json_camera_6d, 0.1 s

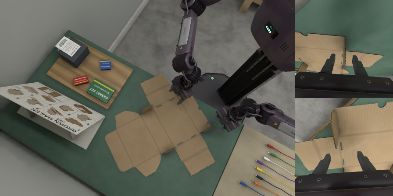R 145 -10 1168, -24 43 87, 46 84 -29, 70. L 325 143 1129, -55 48 68, 46 86 -24, 44. Base. Camera 1974, 3 -30 -95
{"right": {"position": [0.145, -0.010, 1.168], "rotation": [0.854, -0.330, 0.402, 0.461, 0.838, -0.290], "gripper": 0.070}, "left": {"position": [0.325, 0.143, 1.129], "rotation": [0.700, -0.184, 0.690, 0.458, 0.857, -0.236], "gripper": 0.044}, "base": [0.000, 0.000, 0.000]}

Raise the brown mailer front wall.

{"right": {"position": [0.116, 0.007, 1.176], "rotation": [0.857, -0.347, 0.381, 0.460, 0.850, -0.259], "gripper": 0.070}, "left": {"position": [0.328, 0.148, 1.131], "rotation": [0.635, -0.120, 0.763, 0.464, 0.849, -0.252], "gripper": 0.039}, "base": [0.000, 0.000, 0.000]}
